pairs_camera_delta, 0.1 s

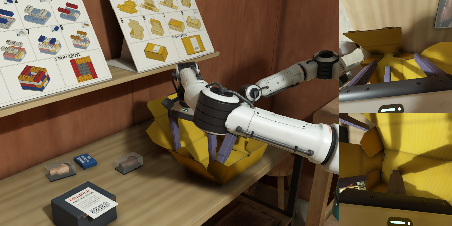R 163 170 1203, -40 91 -9, 54 31 78, 0. L 77 118 1154, 11 90 43, -76 -21 62, 127. Base. Camera 618, 1 -93 -37

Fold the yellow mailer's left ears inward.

R: position x=+3 y=+15 z=+4 rotation rx=+0.3 ry=+0.1 rz=-1.4 | L: position x=+16 y=+8 z=-13 rotation rx=+0.5 ry=+0.3 rz=+1.0 grip=+1 | base forward=+0 left=+0 turn_left=+0.0
